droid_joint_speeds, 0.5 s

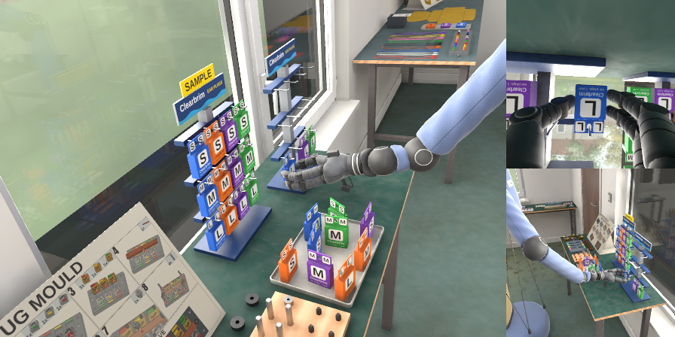R joints 45 48 -100 78 40 -16 -16, 905 -356 67, 94 20 -26, -21 98 1, 49, tips 0 -36 176, 15 35 178, -15 35 178. Torso joints 918. Base. Camera 325 494 692, 57 -65 -50, -80 -59 -13

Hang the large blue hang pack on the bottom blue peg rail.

[-0.03, -0.03, 0.00, -0.06, 0.06, 0.06, 0.01, 0.78, 0.000, -0.011, 0.003, 0.000, 0.008, 0.002, 0.000, 0.007, 0.002, 0.000, 0.000, 0.000, 0.000]
